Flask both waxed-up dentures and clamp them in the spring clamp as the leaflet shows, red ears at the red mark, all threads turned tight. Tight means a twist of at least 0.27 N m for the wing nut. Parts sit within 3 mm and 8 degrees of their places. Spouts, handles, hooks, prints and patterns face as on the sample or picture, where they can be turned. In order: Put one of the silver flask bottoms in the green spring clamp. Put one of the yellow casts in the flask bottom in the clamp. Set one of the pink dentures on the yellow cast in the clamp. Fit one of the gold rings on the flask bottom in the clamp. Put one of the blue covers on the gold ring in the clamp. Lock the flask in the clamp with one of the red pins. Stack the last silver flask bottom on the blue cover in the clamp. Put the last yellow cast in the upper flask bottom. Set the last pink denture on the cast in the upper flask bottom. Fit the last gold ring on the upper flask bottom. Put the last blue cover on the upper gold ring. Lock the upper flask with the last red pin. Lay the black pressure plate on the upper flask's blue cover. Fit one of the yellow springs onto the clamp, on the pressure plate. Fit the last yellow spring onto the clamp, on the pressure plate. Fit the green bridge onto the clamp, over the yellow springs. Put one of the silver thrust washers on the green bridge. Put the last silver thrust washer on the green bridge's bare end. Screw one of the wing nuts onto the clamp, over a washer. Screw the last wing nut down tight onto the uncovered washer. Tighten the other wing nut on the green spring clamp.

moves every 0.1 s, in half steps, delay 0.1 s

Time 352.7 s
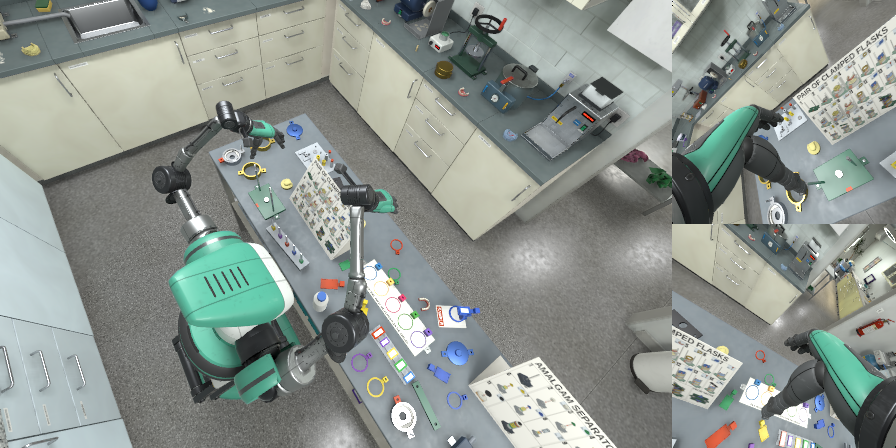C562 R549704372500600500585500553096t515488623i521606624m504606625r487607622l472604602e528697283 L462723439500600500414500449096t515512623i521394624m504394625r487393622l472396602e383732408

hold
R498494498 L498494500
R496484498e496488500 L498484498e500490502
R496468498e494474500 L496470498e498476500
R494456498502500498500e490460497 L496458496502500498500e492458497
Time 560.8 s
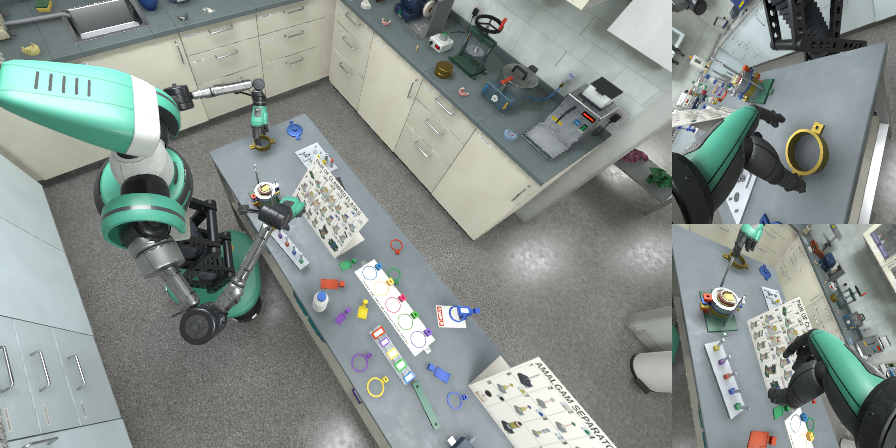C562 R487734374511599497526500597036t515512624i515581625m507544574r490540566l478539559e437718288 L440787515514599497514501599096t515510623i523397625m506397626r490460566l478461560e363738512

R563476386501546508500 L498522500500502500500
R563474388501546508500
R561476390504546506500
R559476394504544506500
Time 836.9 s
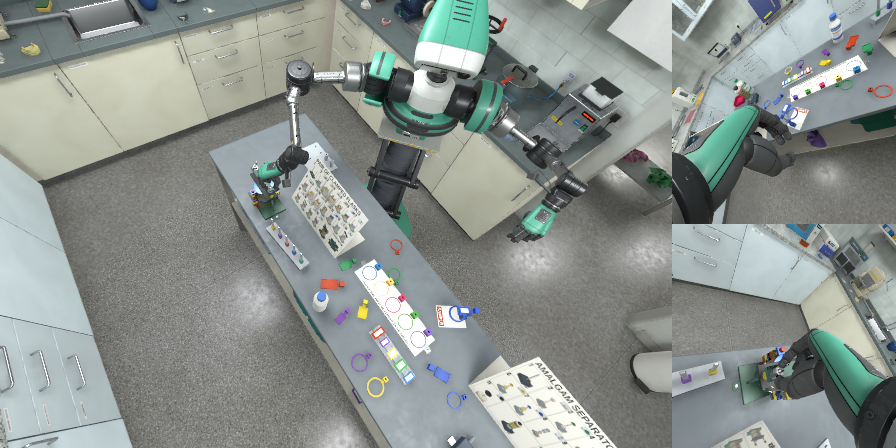C562 R463755421500600500402500519004t513533624i517560625m506544572r490540564l479539558e486695502 L679724369500600500562500578018t515469624i523436625m506437625r490460566l478461559e727715454

R502500506502606500500m500500497
R502500506502606498500r499501498l500501499e540508414
R504500506502586498500m500500498l500500499
R504498506500548498500
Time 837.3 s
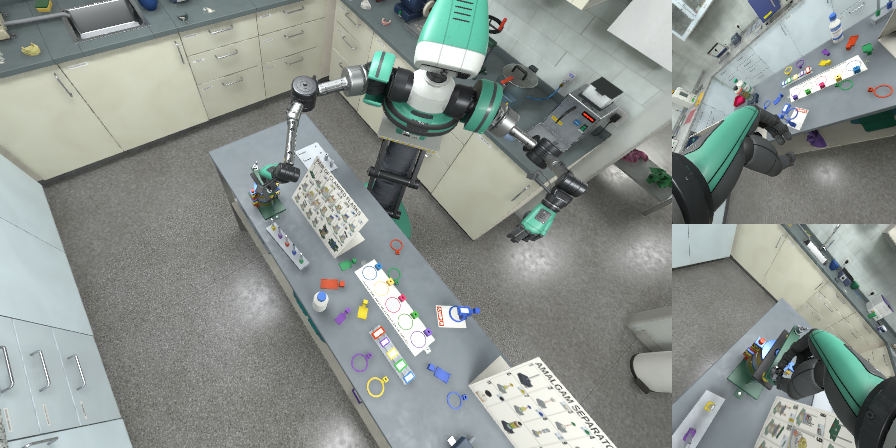C562 R463755421500600501440499580004t511532624i517559625m506544569r490541562l479540556e493697484 L678724369500600500562500578018t515469624i523436625m506437625r490460566l478461559e727715454

hold
Rt505509498r500501499
Rt505510498i499495499m500500499r500501498l501500499
R502498502500500500500t506512497i500494498m500500498l500501498
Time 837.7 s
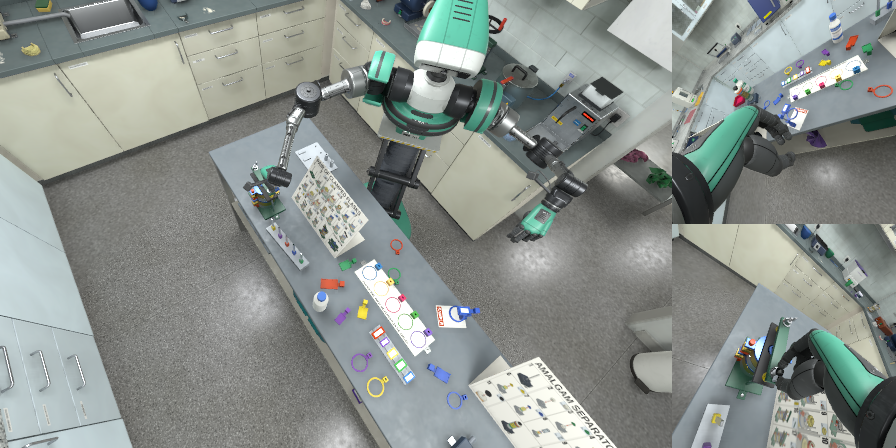C562 R463755421500600501458499591004t510532624i517558624m506544568r490541560l478540555e495698479 L678724369500600500562500578018t515469624i523436625m506437625r490460566l478461559e727714454

Rt506513497i500493498m500500497r500501497
Rt506510498i500495498l500501498
Ri500496499m500500499r500500499l501500499
R500498502500500500500
Rt506509498m500500502r500500502l501499501
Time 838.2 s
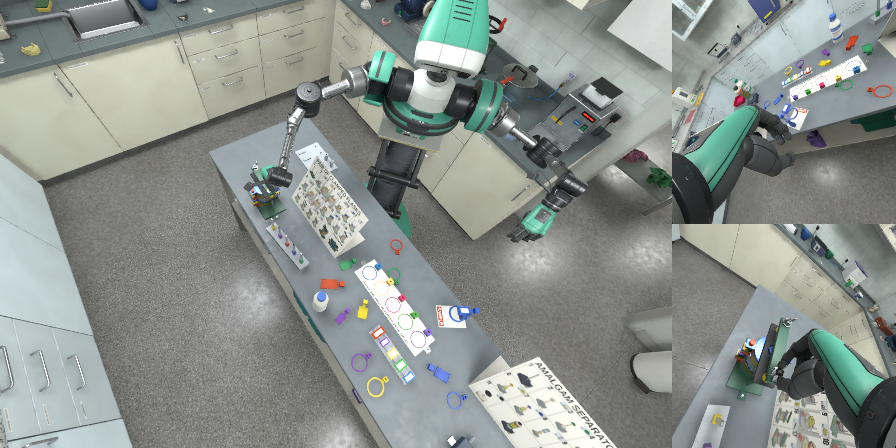C562 R463755421499600501457499590004t510532624i517557625m506544565r490542558l478541552e496698479 L678724369500600500562500578018t515469624i523436625m506437625r490460566l478461559e727714454

hold
hold
R500500502500500500500
hold
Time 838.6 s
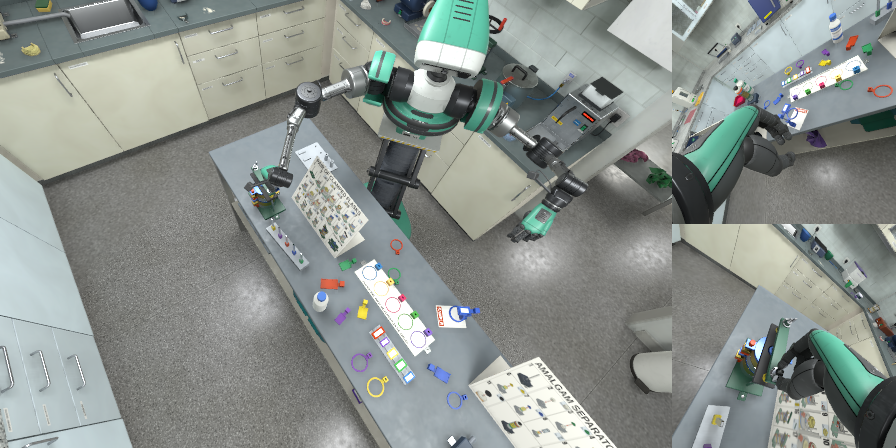C562 R463755421498600501457498590004t510532624i517557625m506544567r490542559l479540553e496698479 L679724369500600500562500578018t515469624i523436625m506437625r490460566l478461559e727714454

hold
hold
R502498502498486494500r500499500l500500501
R504500504498470494500t505507499i499498499m500500502r500499501
R504500504500462496500t505502500i499503500m500499504r500498503l501499502
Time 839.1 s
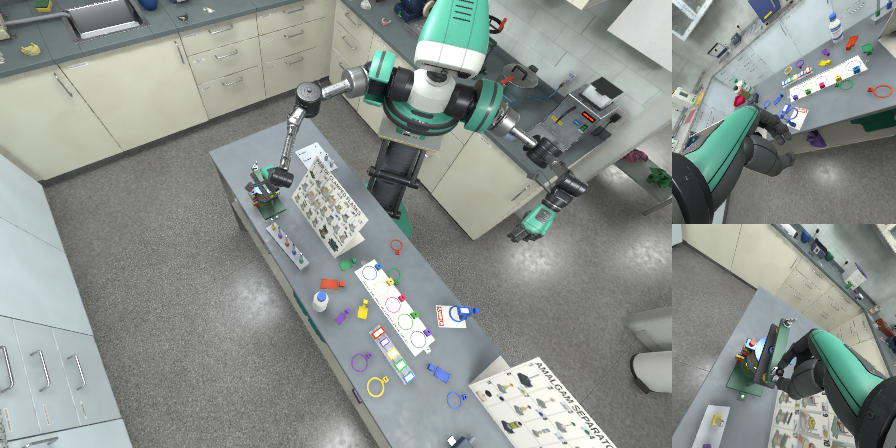C562 R463755421499600501451499587003t511532624i517558625m506544567r490542559l479540554e494697482 L678724369500600500562500578018t515469624i523436625m506437625r490460566l478461559e727714454

R504496504500464496500t504497500i498507500m500499505r500499505l501498503
R504484502500476498500t503496500i498507501m500501504l501498503
R502470502500484498500t502496500i498507501m500500502r500501503l500500502
R502468500498472498500i499505500m500500502r500500502l500500502
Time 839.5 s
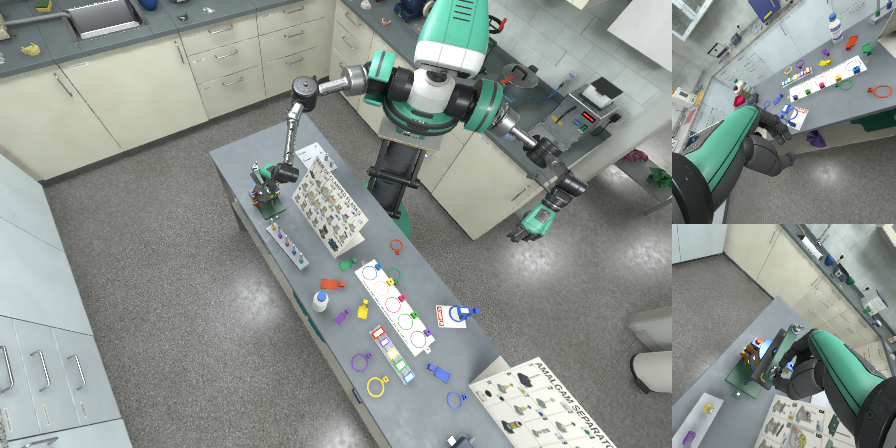C562 R463754422500600501435499576008t515530624i516563625m506544572r490540564l479538557e492697485 L678724369500600500562500578018t515469624i523436625m506437625r490460566l478461559e727714454

R500478500498454498500t500502500i499500500l500501502
R500488500500434500500t500507499i501493499m500499500r500499500l500501501
R500492500500420502500t500502500i500498500m500500501r500500501l500500501e478490569
R500496500498410500500t500504499i501496499r499500500
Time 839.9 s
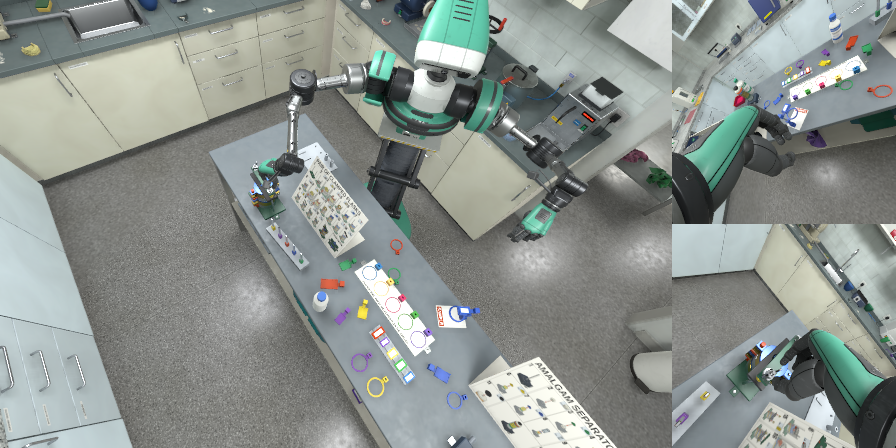C562 R463749421500600501412499547005t515532624i515562625m506543573r490540566l479539559e488694496 L679724369500600500562500578018t515469624i523436625m506437625r490460566l478461559e727714454

R502496500498406500500t500498500i500501500r500500501
R502498502498404500500
R500496500498402500500
R500496500498402500500t500499501
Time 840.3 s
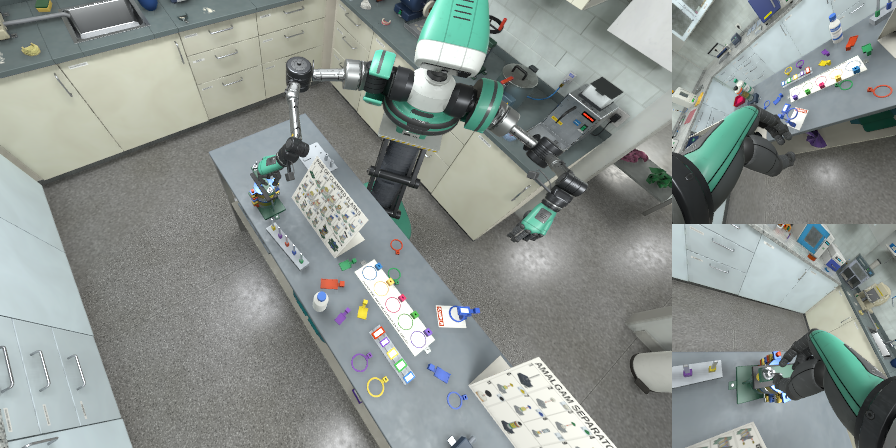C562 R464748421500600501400500490006t515532624i516562625m506544575r490540566l479539560e485695510 L679724370500600500562500578018t515469624i523436625m506437625r490460566l478461559e727714454

R500496500498404500500
R498496500498404500500
R498496500498404500500
R498496500496406498500
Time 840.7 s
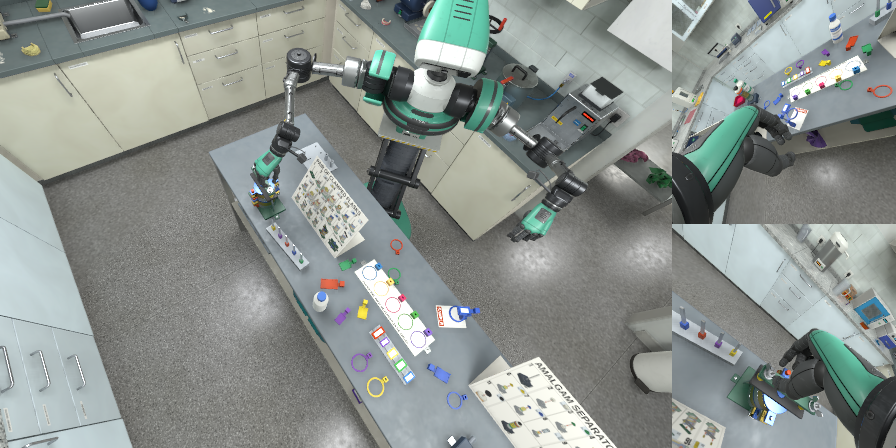C562 R464748421499600501436500423007t515531625i516563625m506544575r490540566l479539560e485697527 L679724370500600500562500578018t515469624i523436625m506437625r490460566l478461559e727714454

R496496500496406498500
R496496500498408498500
R496498498500408500500
R498498498498406500500
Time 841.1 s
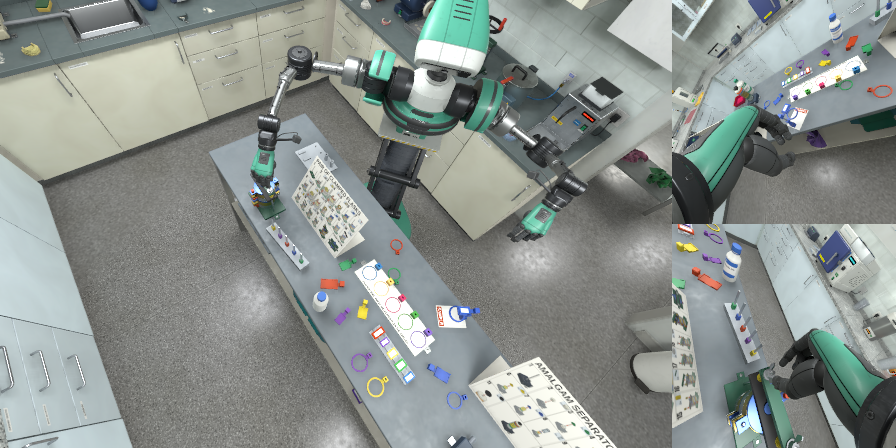C562 R463747422500600501490501401007t515531625i516563625m506544575r490540566l479539560e485697527 L678724370500600500562500578018t515469624i523436625m506437625r490460566l478461559e727714454

R500498498498404500500e496492432 Le500500498
R500498498500408500500
R500494498500414500500
R502500498500424500500
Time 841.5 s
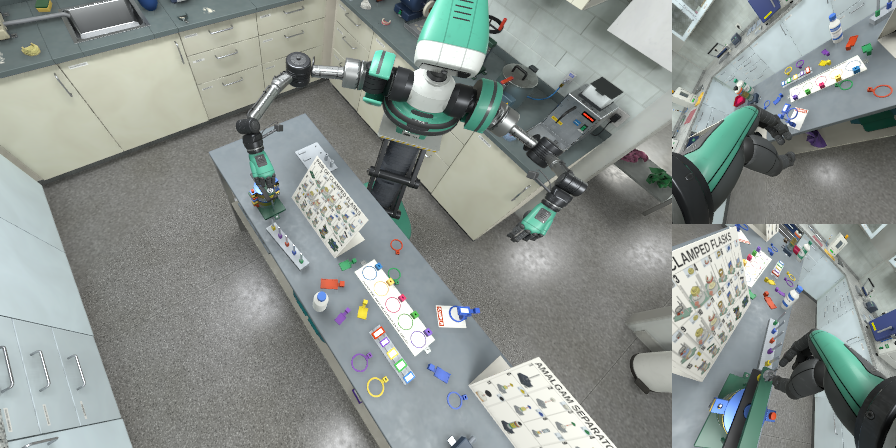C562 R463747421500600501553500415007t515531625i516563625m506544575r490540566l479539560e485696514 L678724370500600500562500578018t515469624i523436625m506437625r490460566l478461559e727714454

R502502500500434500500
R502502500500448500500
R502504500500460502500
R502506500500474502500
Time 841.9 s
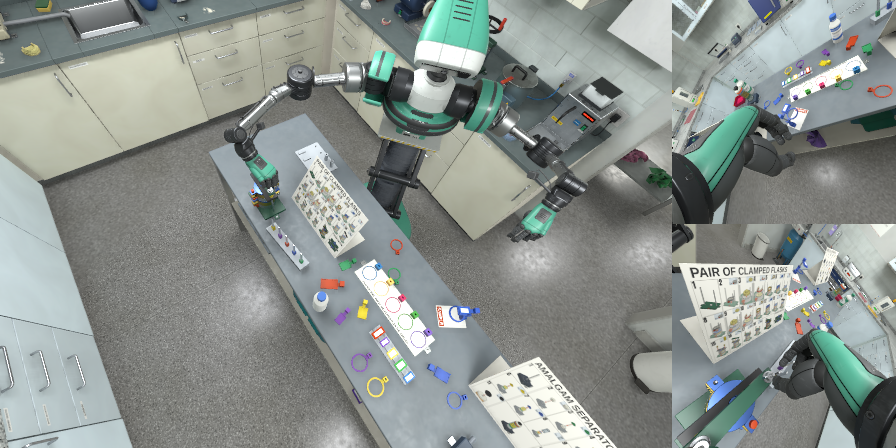C562 R464747421501600500588499452007t515531625i516563625m506544575r490540567l479539560e488696495 L678724369500600500562500578018t515469624i523436625m506437625r490460566l478461559e727714454

R500506502502486500500
R498504502502494500500
R500502500
hold
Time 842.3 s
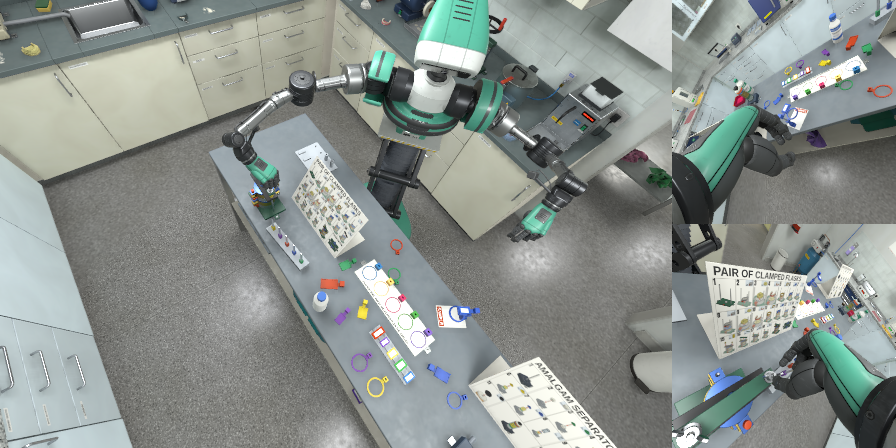C562 R464748421501600501592500461007t515531625i516563625m506544575r490540567l479539560e489697492 L678724370500600500562500578018t515469624i523436625m506437625r490460566l478461559e727714454

hold
R498504500500502500500
R498512500500504500500
R498522500500506500500
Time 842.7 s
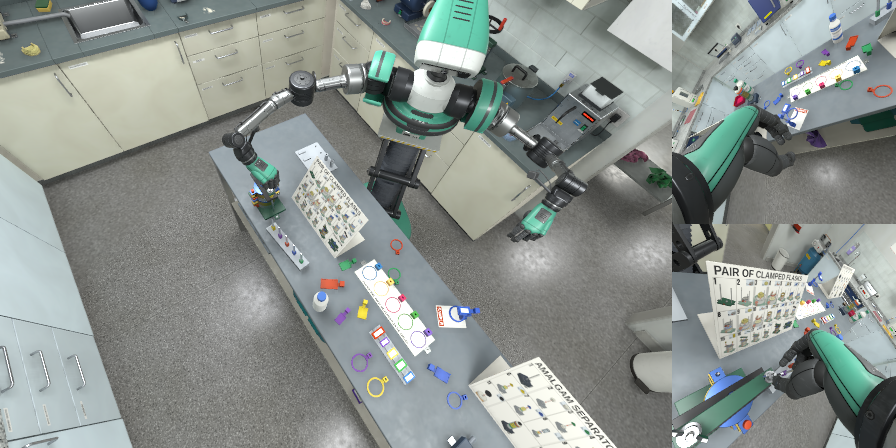C562 R464749421501600501592500461007t515531625i516563625m506544575r490540567l479539560e489697492 L679724370500600500562500578018t515469624i523436625m506437625r490460566l478461559e727714454

R498528502500506500500
R500524502500506500500
R500516500500512500500t500502500i500499501e495500516
R500508500500542500500t500505499i500498500m500500499r500500499e484490559
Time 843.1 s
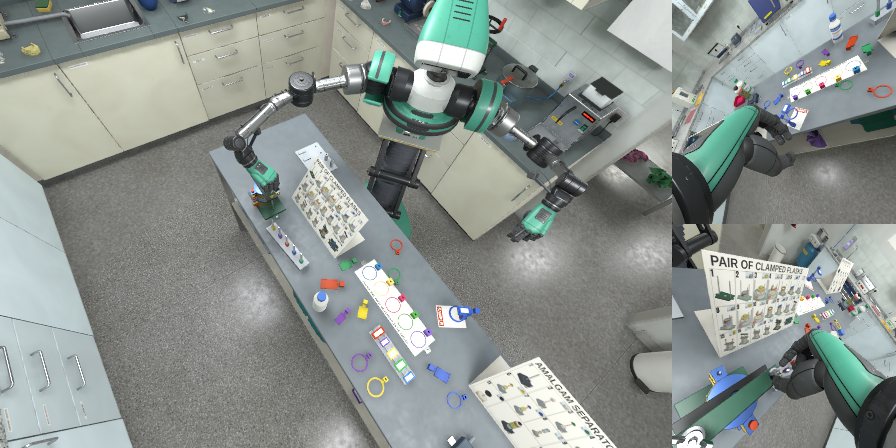C562 R464754421501600501590500457007t515531625i516563625m506544575r490540567l479539560e488699494 L678724370500600500562500578018t515469624i523436625m506437625r490460566l478461559e727714454

R500502500500576500500t501514496i501489497m500500497r500500498l500501498
R500500504500594500500t500501500i500498500m499500500r500501500l500501500
R502498504498598500500m500500501
R502498502498598502500t503498501i500501501r500500501
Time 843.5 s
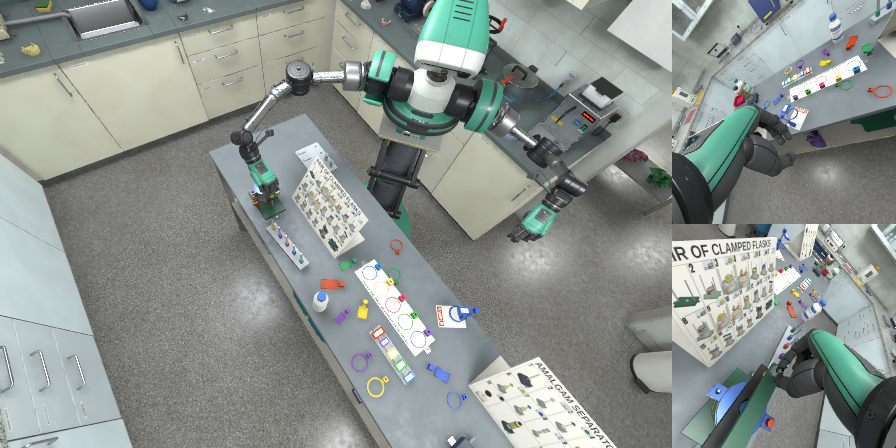C562 R463755421501600502556501417003t512534624i516561625m506544573r490540566l478539559e485697514 L678724370500600500562500578018t515469624i523436625m506437625r490460566l478461559e727714454

R500500500500598500500i499500500
R500500500500594500500t509499501
R500500502500592500500t510499501
R498500502500592500500t513499501
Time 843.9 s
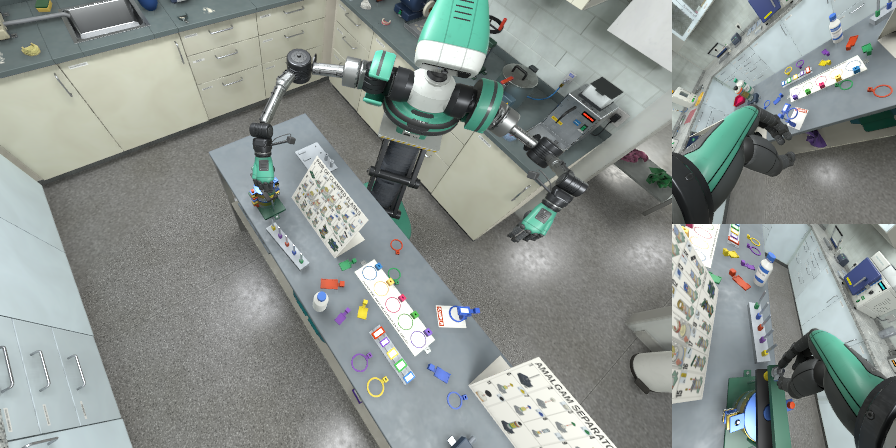C562 R464755421501600502493502400004t505533624i517561626m506544574r490540566l478540560e485698526 L679724369500600500562500578018t515469624i523436625m506437625r490460566l478461559e727714454

R496500504500594502500t519499501
R498500502500486500500t523499502
Rt528498503i495502500
Rt531498503
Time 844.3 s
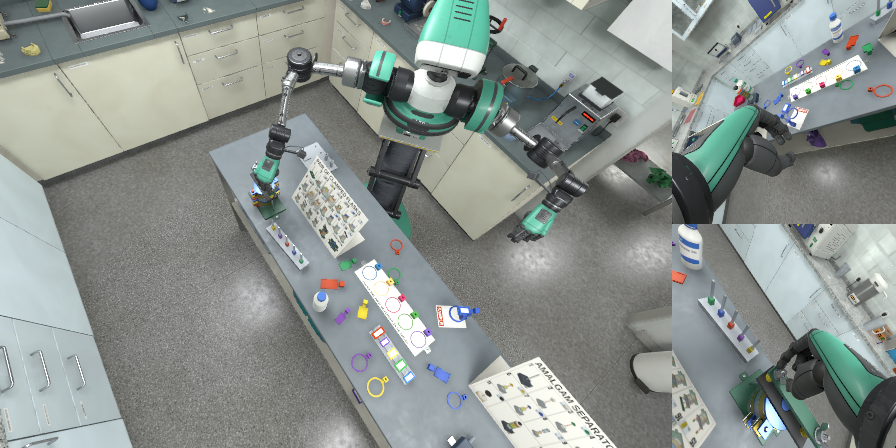C562 R465755420502600502460502408001t496535621i519559626m506544574r490540566l478540560e485698526 L679724369500600500562500578018t515469624i523436625m506437625r490460566l478461559e727714454

Rt531499502i496502500
Rt532500501i496502500
R502498500500500500500t532501501i495502500
Rt534501500
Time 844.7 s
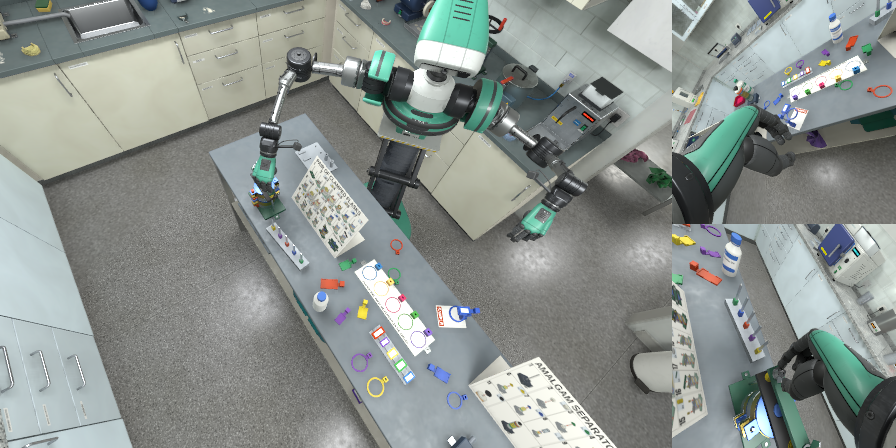C562 R465755421502600502479502402003t501533622i518560626m506544574r490540566l478540560e485698526 L678724369500600500562500578018t515469624i523436625m506437625r490460566l478461559e727714454

Rt534502500
Ri494503499
R502498502500506502500i493504499
R500498502500484502500t534499500i492508499
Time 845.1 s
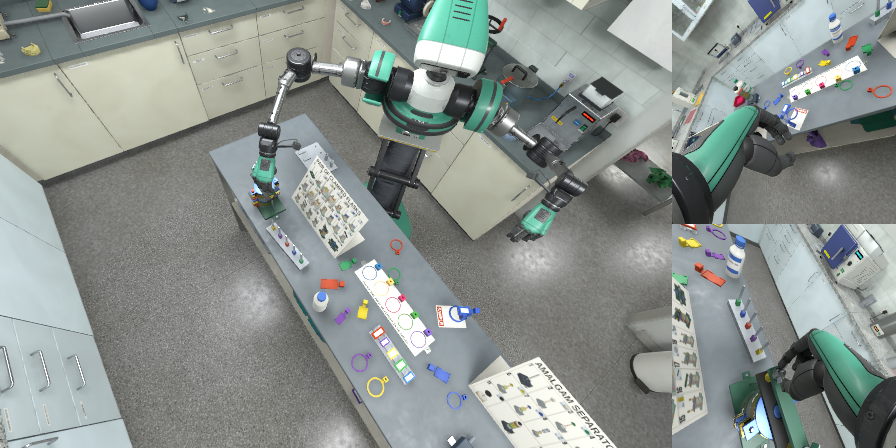C562 R465755421503600501482502402004t501533622i517559625m506544574r490540566l478540560e485698526 L678724369500600500562500578018t515469624i523436625m506437625r490460566l478461559e727714454

R498498502500452502500t534499500i492509500
R498498502498432502500i493509500
R500496500496430502500t530499499i492510500
R504482498498456502500t527499499i492510500
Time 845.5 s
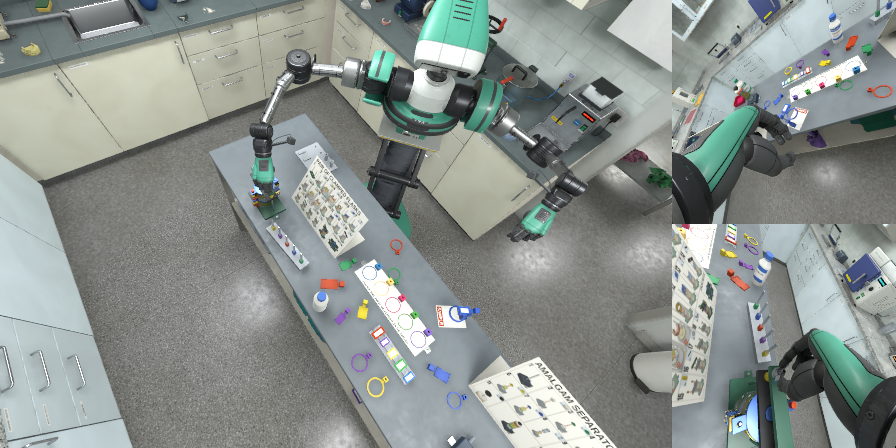C562 R464755421502600502520502402006t511532623i515562624m506544574r490540566l478540560e485698520 L678724370500600500562500578018t515469624i523436625m506437625r490460566l478461559e727714454

R508466499500492502500t518499500i494507500
R505456512500502500500t503501500i499499500
R498458528498486500500t499518495i503481495m500500498r500500498l500500498
R479474549500464502500t496531488i506467488m500500497r500500497
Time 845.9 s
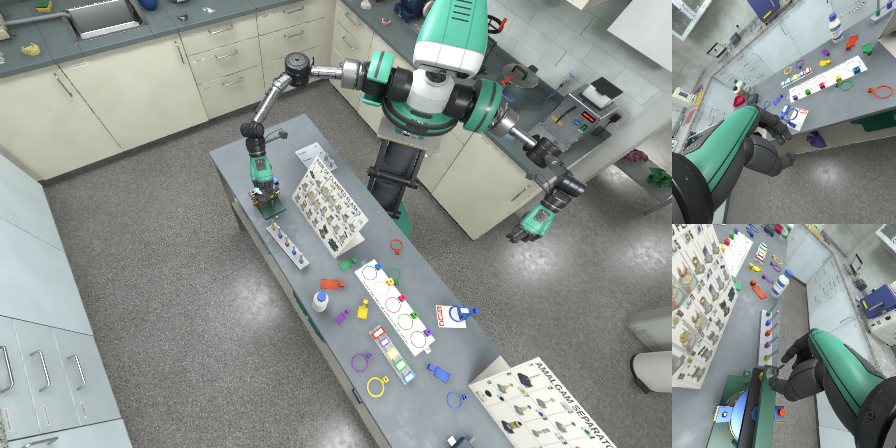C562 R463750422502600502532501405011t523530624i514568625m506544574r490540566l478540560e485697521 L678724369500600500562500578018t515469624i523436625m506437625r490460566l478461559e727714454

R460490558500446502500t500537481i507463481m500500497r500500497l501500497
R452498563502436500500t496487504i498510504m500500502r500500502l501499501
R452500565502434500500t497497502i500502502m500500502r500500501
R458498559500442500500t496487504i498509504r500500502l500500502
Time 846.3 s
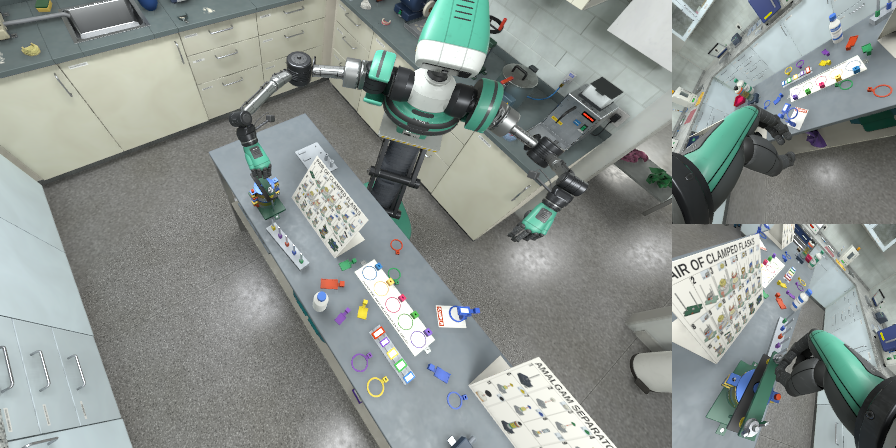C562 R457747432500600502561501421000t519544620i517554622m506544572r490540564l479539557e485698518 L679724370500600500562500578018t515469624i523436625m506437625r490460566l478461559e727714454

R466498554500452500500i499506502m500500501
R473500544500466502500
R478502537502478502500
R482504525502490500500
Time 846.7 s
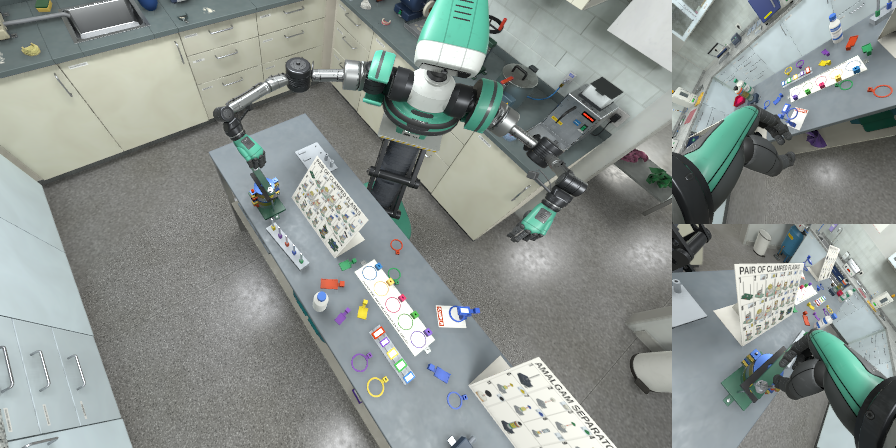C562 R449747444500600501585501447007t515531624i515562625m507544574r490540566l479539559e485698511 L679724370500600500562500578018t515469624i523436625m506437625r490460566l478461559e727714454

R489506515502500500500
R493504510500504500500
hold
R500498500500502500500
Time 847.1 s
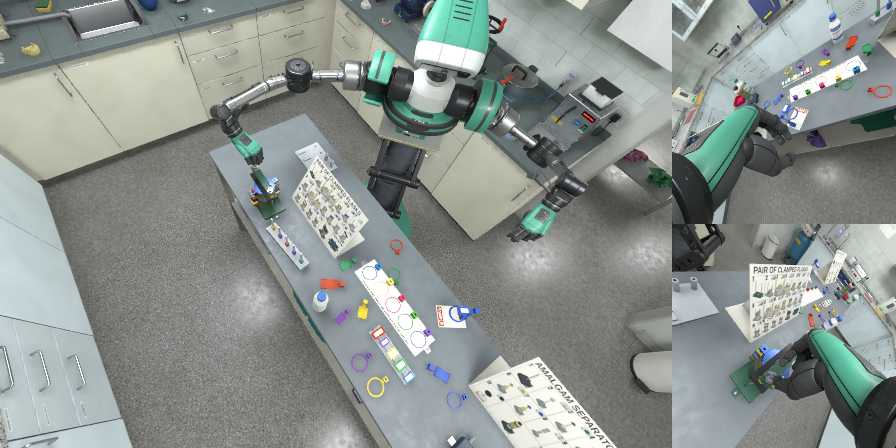C562 R447748447500600502586501449007t515531624i515563625m507544574r490540566l479539559e485698511 L678724369500600500562500578018t515469624i523436625m506437625r490460566l478461559e727714454

hold
hold
R498504500
R498506498500504500500
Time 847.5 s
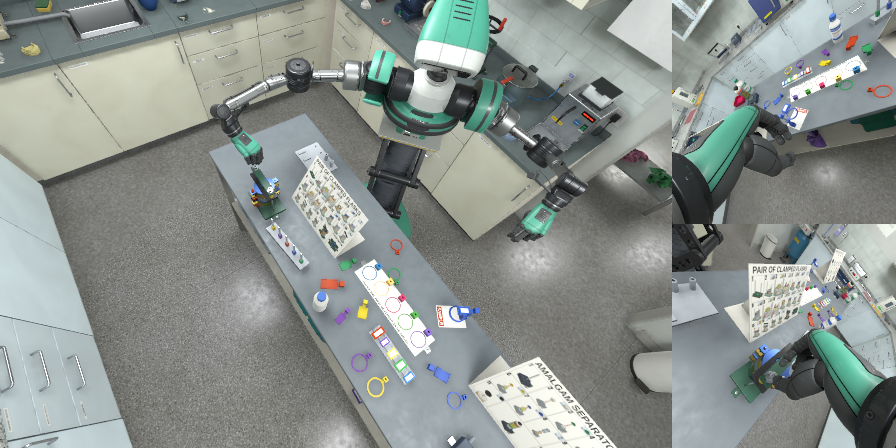C562 R447748447500600502585501448007t515531624i515563625m507544574r490540566l479539559e485698511 L679724370500600500562500578018t515469624i523436625m506437625r490460566l478461559e727714454

R498510498
R498510498500504500500
R498512498
R500512500e500496502
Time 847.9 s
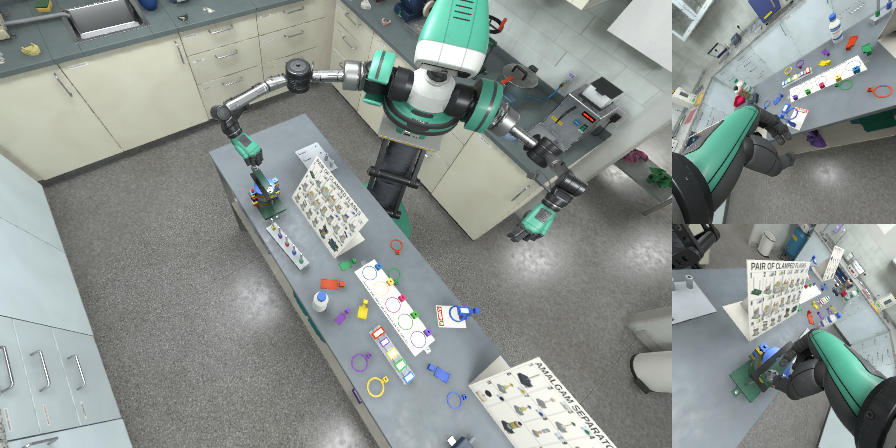C562 R446750447500600502584501446007t515531624i515563625m507544574r490540566l479539559e485699511 L678724370500600500562500578018t515469624i523436625m506437625r490460566l478461559e727714454

R500512500500502500500
R500510500
R500510500500504500500
R500510500
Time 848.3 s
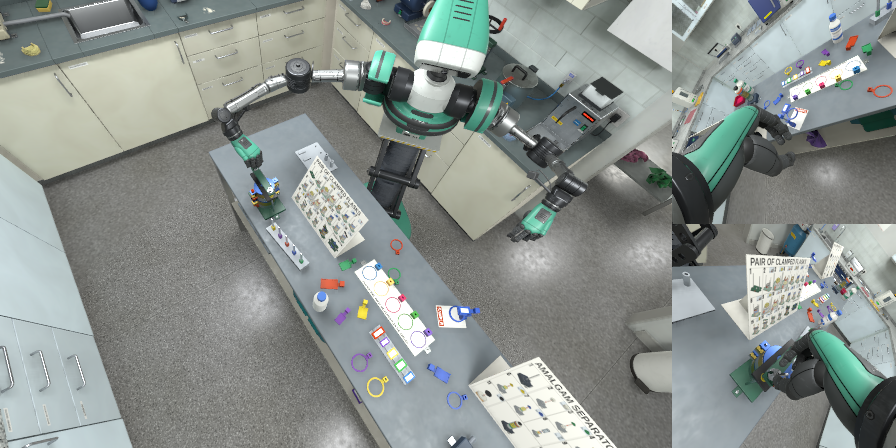C562 R446753447500600502583501445007t515531624i515563625m507544574r490540566l479539559e485699511 L678724370500600500562500578018t515469624i523436625m506437625r490460566l478461559e727714454

R500510500500504500500
R500508500
hold
hold
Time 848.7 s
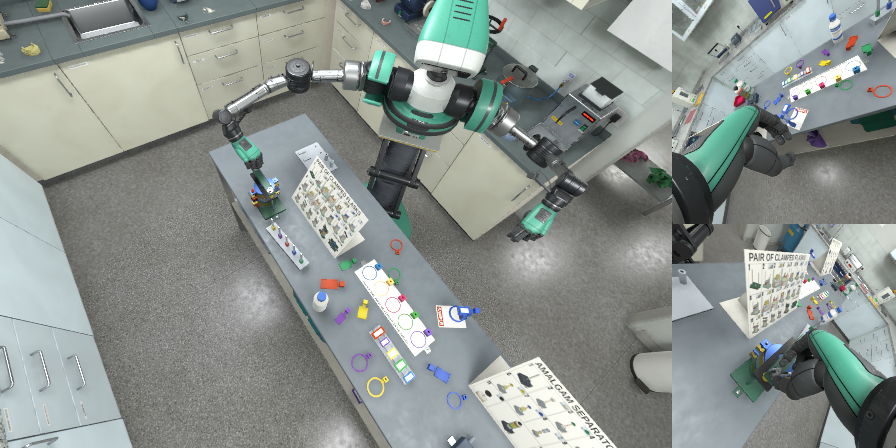C562 R446755447500600502582501443007t515531624i515563625m507544574r490540566l479539559e485699511 L678724370500600500562500578018t515469624i523436625m506437625r490460566l478461559e727714454

hold
R500498500500538502500t500502500i500498500
R500500500500578502500t501509498i501492498m500500498r500500499l500500499
R500498504498598500500t500503499i500497499m499500500r499500500l500499500
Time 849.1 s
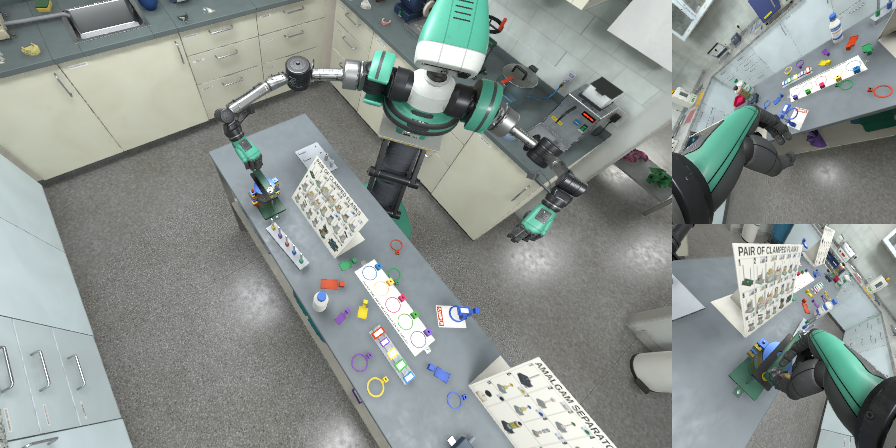C562 R446755446499600502571502430005t515532624i516562625m507544574r490540566l479539559e485699515 L678724369500600500562500578018t515469624i523436625m506437625r490460566l478461559e727714454

R502498504498600500500t501506498i501494498m500500498r500500498l500500499
R502498502498602500500m500500497r500500497l500500498
R502498500498600500500
R502500500498596502500t503505499m500500497r500501498l501501498e516498559
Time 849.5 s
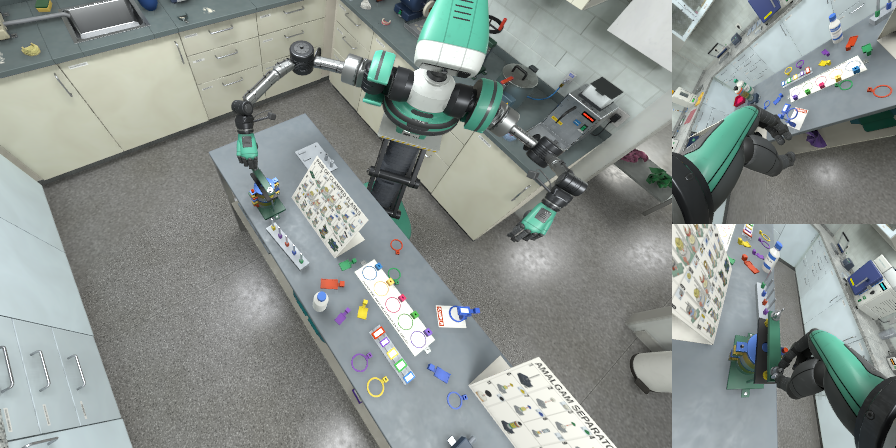C562 R446755447500600503500503400002t510535623i517559625m506544571r490540563l478539557e488697540 L679724370500600500562500578018t515469624i523436625m506437625r490460566l478461559e727714454

R500500502498594502500t505507499i500494498m500500497r500501498l501501498
R500500502498592500500t507508499i500493498m500500497r500501498l500501498
R500500502500592500500t508510498i500491497m500500497r500500497l500500498
R498500502500594500500t509510498i501490497m500500497l500500498
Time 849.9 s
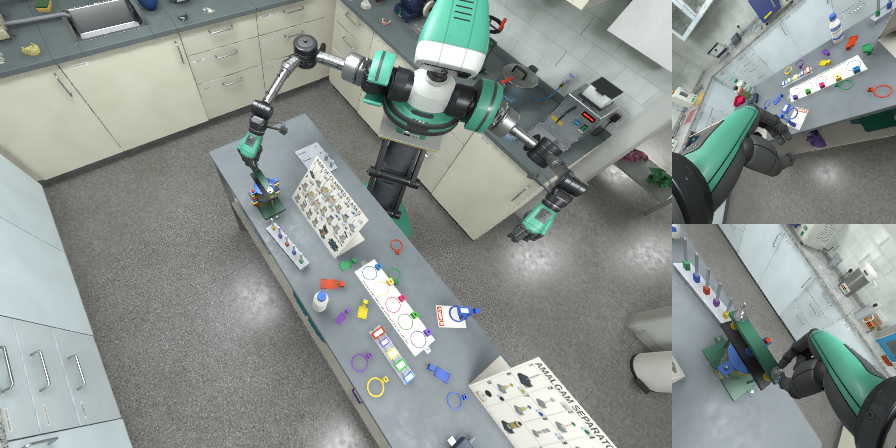C562 R446755446500600502446501416001t507536623i517559625m506544568r490541561l479540555e490697545 L679724369500600500562500578018t515469624i523436625m506437625r490460566l478461559e727714454

R498500502500598502500t509507499i500492498m500500497r500500497l500501498
R498500504502602502500t509505500i500494499l500501498
R498502506502604500500t508502500i499496499r499501499
R498502506502604500500t509500501i498497499m500500501r499501501l500500501
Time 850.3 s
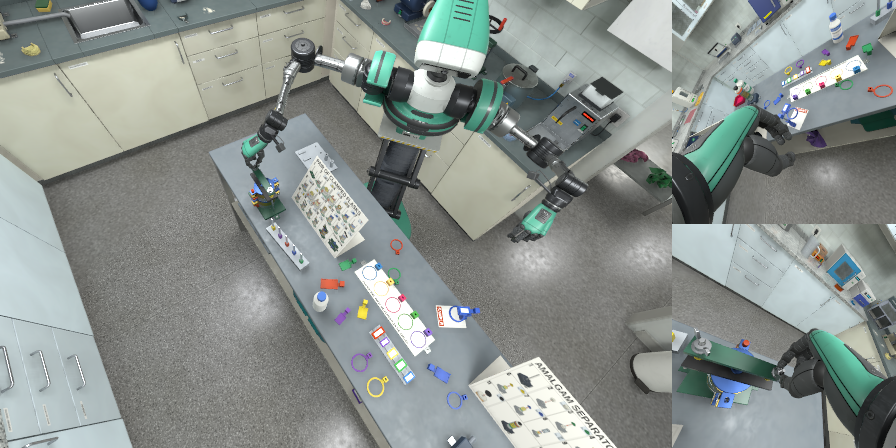C562 R446754446500600501403500478000t505537623i518558625m506544565r490541558l478541552e487697536 L679724369500600500562500578018t515469624i523436625m506437625r490460566l478461559e727714454

R499502508502602500500i498499499m500500503r500501502
R501502508502586500500t510500501m500500504r500500503l501499502
R501502510504562500500t511499501i498500500m500500504r500499503l501499502
R503500510504544498500l501499503
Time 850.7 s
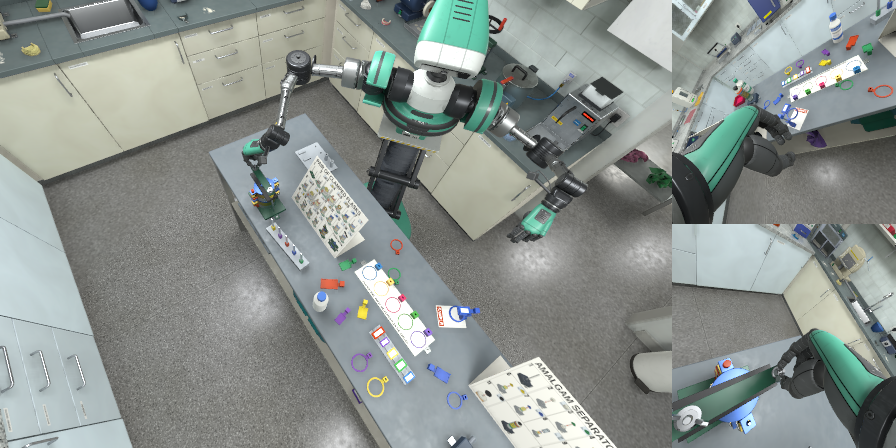C562 R446755445499600500405499531000t504536623i518558625m506544568r490541560l479540554e485699524 L678724369500600500562500578018t515469624i523436625m506437625r490460566l478461559e727714454

R505500510502538498500i498501500m500500502r500500502e498498468
R505502510502536498500m500500502r500500502
R505502508504536498500t511499502l500500501
R505500508504536498500m500500502
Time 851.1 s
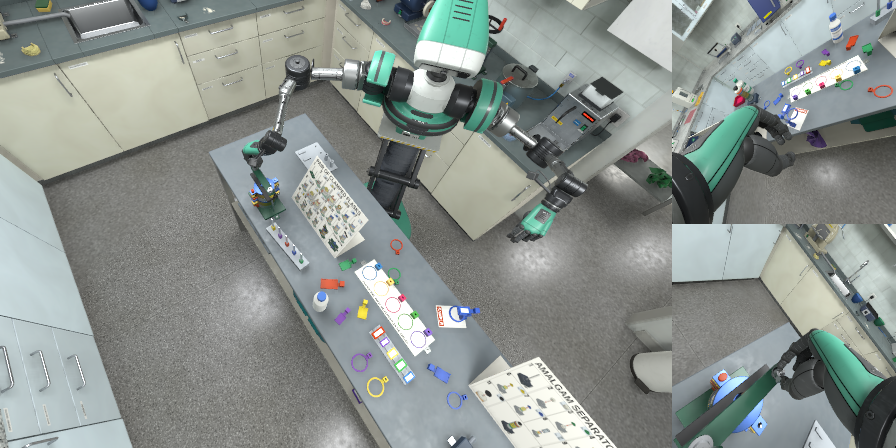C562 R445755445499600500415499553000t504535622i518557625m506544571r490541563l479540557e485699517 L678724369500600500562500578018t515469624i523436625m506437625r490460566l478461559e727714454

R507500508502538498500i497502501r500500501
R507500508502538498500l500500501
R507500508502536498500
R507502508502536496500
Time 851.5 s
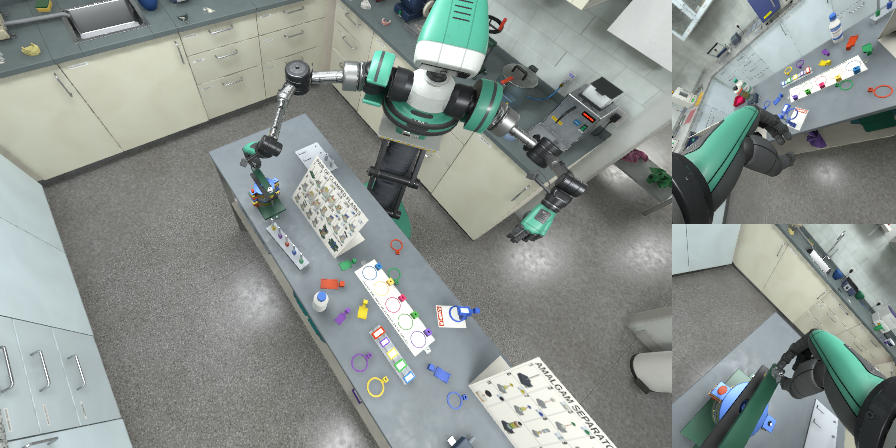C562 R445754446498600500432499574000t503535623i518557625m506544572r490541564l478540558e485700510 L678724369500600500562500578018t515469624i523436625m506437625r490460566l478461559e727714454

R507502508502536496500
R510500507502536498500
R510502507502534498500e504496470
R502496502500500500500e500498498
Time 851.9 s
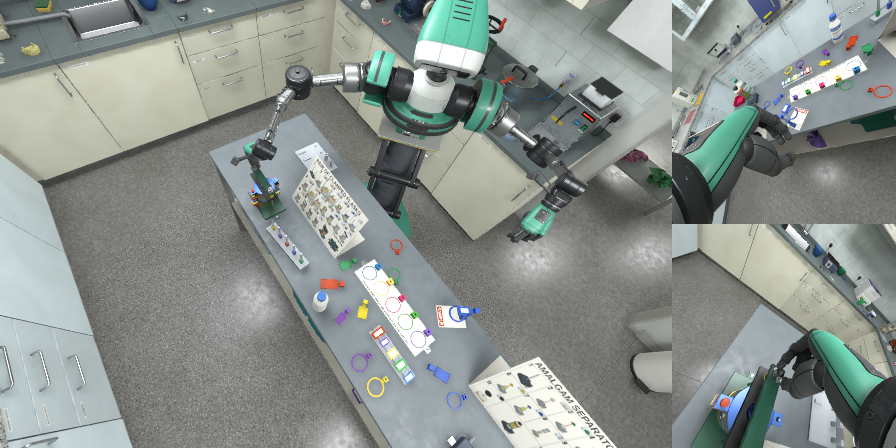C562 R445755446498600500449499586000t503534623i518556625m506544572r490541564l478540558e486701505 L678724369500600500562500578018t515469624i523436625m506437625r490460566l478461559e727714454

R504496502e499506512
Re499504508
hold
hold
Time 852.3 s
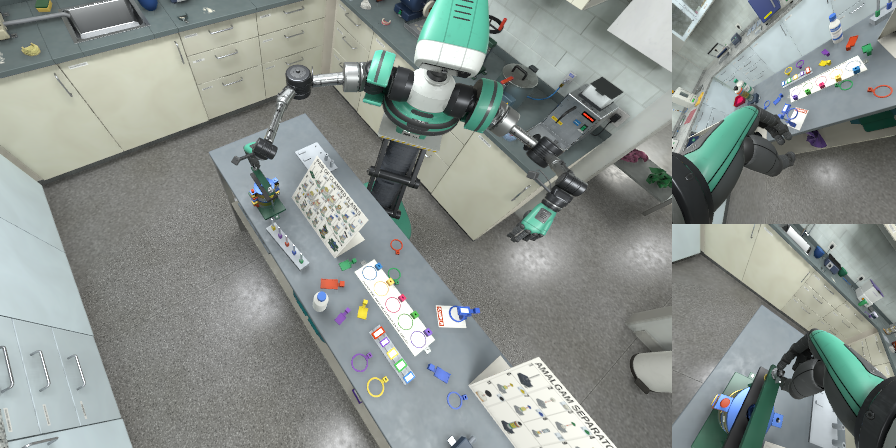C562 R445754446497600500445499584001t503534623i517556625m506544572r490541564l478540558e486701506 L678724370500600500562500578018t515469624i523436625m506437625r490460566l478461559e727714454

R504498502500504498500
R504498502500518498500
R504498502500530498500
R504498502500524498500e503494478
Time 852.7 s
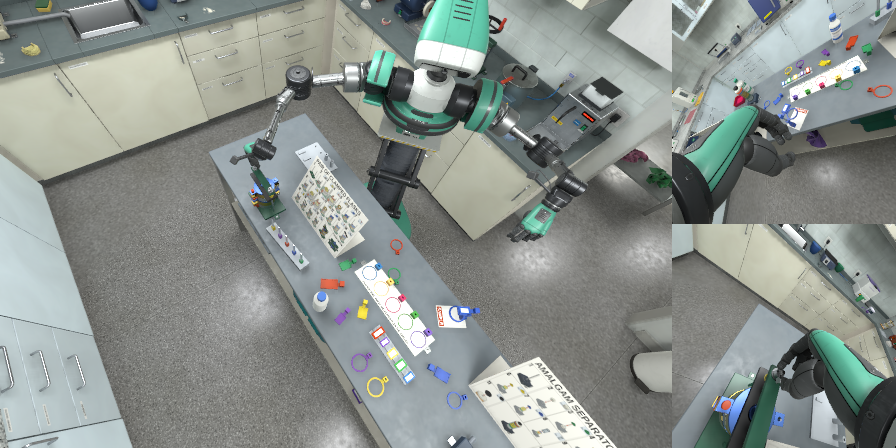C562 R444754446497600500454499589001t502534623i517556625m506544572r490541564l478540558e486701503 L678724369500600500562500578018t515469624i523436625m506437625r490460566l478461559e727714454

R506498500500512498500
hold
hold
R502498502500500500500
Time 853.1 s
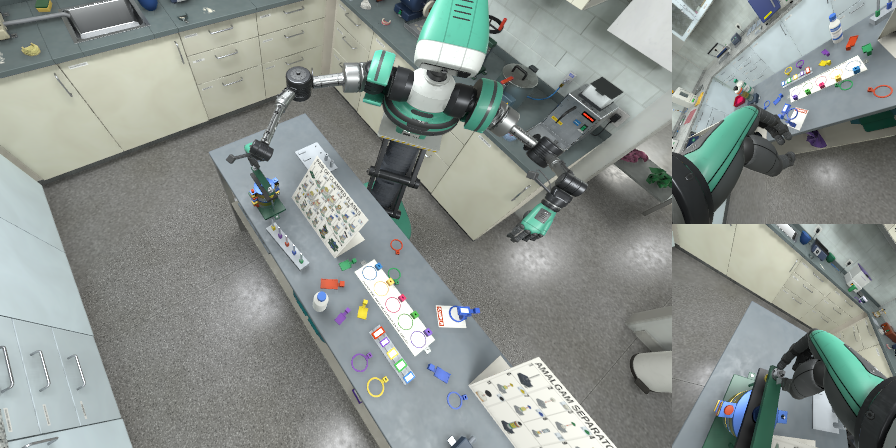C562 R444754446497600500457499590001t501534623i517556625m506544572r490541564l478540558e486701503 L678724369500600500562500578018t515469624i523436625m506437625r490460566l478461559e727714454

hold
hold
hold
R500498502500500500500
hold
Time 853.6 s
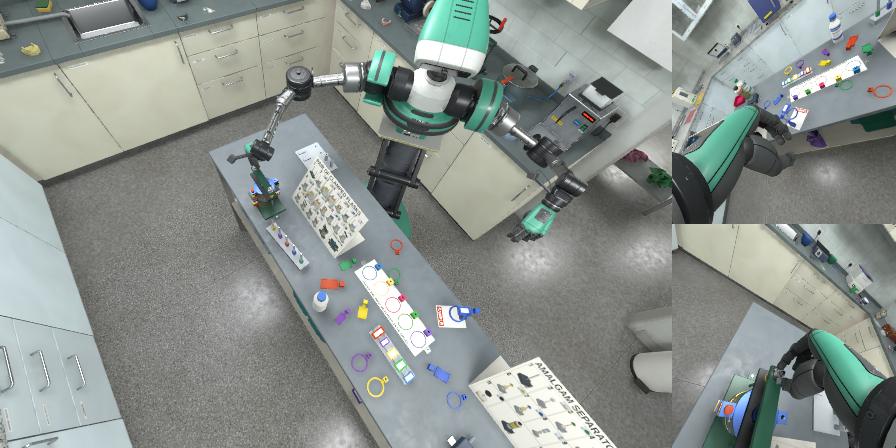C562 R444754446496600499456499590001t501534623i517556625m506544572r490541564l478540558e486700503 L678724369500600500562500578018t515469624i523436625m506437625r490460566l478461559e727714454

hold
hold
R502498500500500498500
R504498500502484496500t513500501i499504500m500500501r500500501
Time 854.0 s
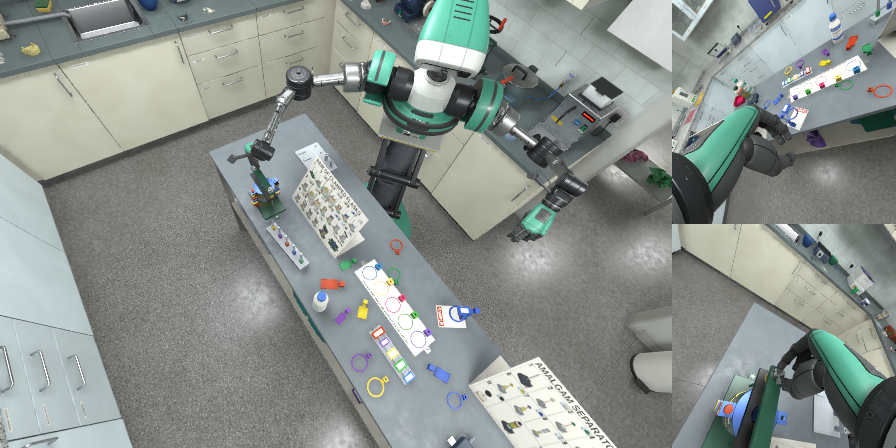C562 R444754446496600499455499589001t502534623i517556625m506544572r490541564l478540558e486700504 L678724369500600500562500578018t515469624i523436625m506437625r490460566l478461559e727714454

R506498502502462496500t512498501i498506500l501499501
R504498502502450498500t512496501i498508500m500500502r500499501
R504494502502452500500t509495501r500499501
R502476502502476500500t508495501i498508501
